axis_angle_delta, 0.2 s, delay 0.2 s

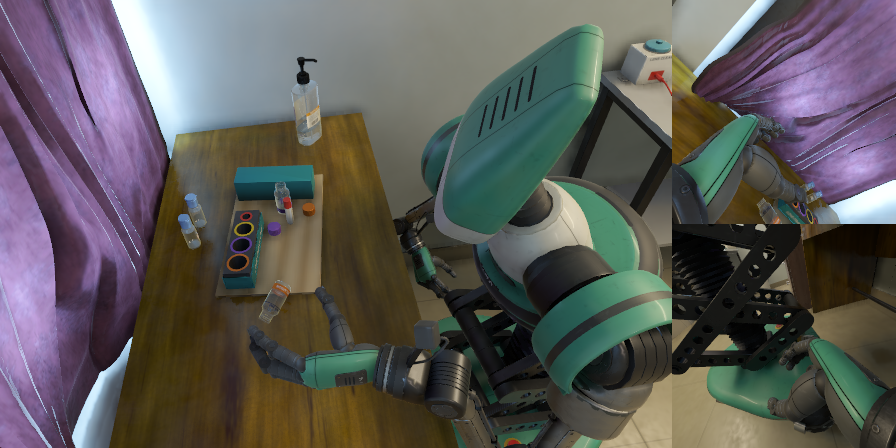R 70 -275 413, -70 38 -60, 48 88 0, 52, tips 15 13 124, 23 80 125, 6 80 125, -10 40 66, -21 39 60. L 544 65 973, 34 -94 -1, -94 -34 1, 91, tips 15 6 124, 21 -100 125, 4 -100 125, -12 -101 122, -28 -100 105. Base. Camera 548 428 1508, -15 -68 -72, -96 27 -6

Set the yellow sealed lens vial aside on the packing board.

right position: 4.5 2.0 -5.3; rotation: 0.49 0.87 -0.01 2.9; gripper: 5.2; thumb: 0.0 0.0 0.0; index: 0.1 0.1 0.0; ring: 0.0 0.0 0.0; little: 0.0 0.0 0.0
left position: 0.0 0.0 -0.1; gripper: 9.2; thumb: 0.0 0.0 0.1; index: 0.0 -0.1 0.0; middle: 0.0 0.0 0.0; ring: 0.0 0.0 0.0; little: 0.0 0.0 0.0
base: 0.0 0.0 0.0
